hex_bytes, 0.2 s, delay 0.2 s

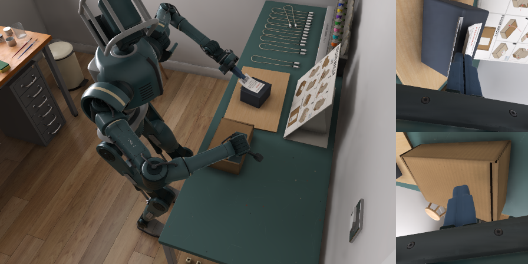R 101 1088 855, 2 83 56, -28 54 -79, 0. L 166 1110 1326, 70 50 -51, 41 -86 -29, 0. Base. Camera 1220, -4 75 66, 100 5 0

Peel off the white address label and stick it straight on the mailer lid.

800800800800800800FF5807933775800800800FFF800800800
